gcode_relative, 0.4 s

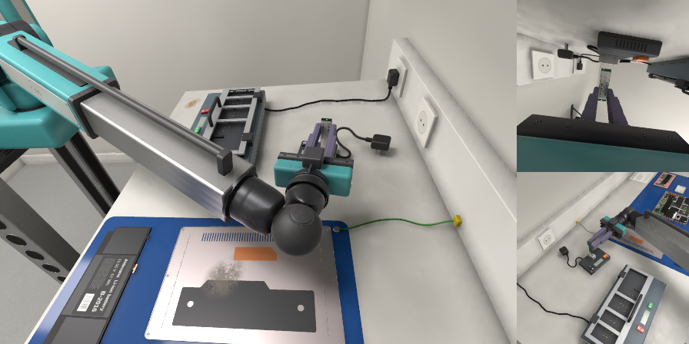R 832 -148 108, 20 98 -6, -98 20 0, 20. Camera 793 -651 460, -17 72 -67, 99 12 -12

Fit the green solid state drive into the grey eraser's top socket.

G91 G1 X-0.3 Y0.2 Z-2.2 A0.0 B0.0 C0.0 S18.0
